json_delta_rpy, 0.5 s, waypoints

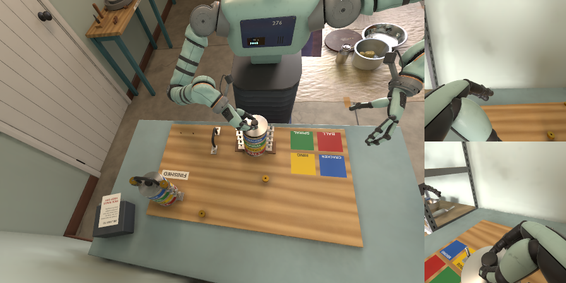R 453 -20 188, -22 74 -63, 96 27 -2, 10, tips 13 23 104, 13 53 105, 5 38 52. L 481 266 245, 20 -74 -64, -97 -22 -4, 81, tips 13 16 100, 17 -94 102, 3 -95 102. Base. Camera 835 16 775, -44 -25 -86, -17 97 -19

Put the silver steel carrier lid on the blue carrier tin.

{"right": {"position": {"x": 0.3, "y": -0.9, "z": -10.8}, "rotation": {"roll": 0.1, "pitch": 0.2, "yaw": 0.0}, "grip": 0.17, "thumb": {"thumb_x": 0.0, "thumb_y": -3.0, "thumb_z": 0.1}, "index": {"index_x": 0.0, "index_y": 3.2, "index_z": 0.3}, "middle": {"middle_x": 0.0, "middle_y": -0.5, "middle_z": 0.7}}, "left": {"position": {"x": -0.1, "y": -0.2, "z": 0.1}, "rotation": {"roll": 0.0, "pitch": -0.1, "yaw": 0.0}, "thumb": {"thumb_x": -0.4, "thumb_y": 0.9, "thumb_z": -0.2}, "index": {"index_x": 0.2, "index_y": -1.3, "index_z": -0.9}, "middle": {"middle_x": 0.0, "middle_y": 0.0, "middle_z": -0.1}}, "base": {"forward": -0.1, "left": 0.1, "turn_left": 0.0}}
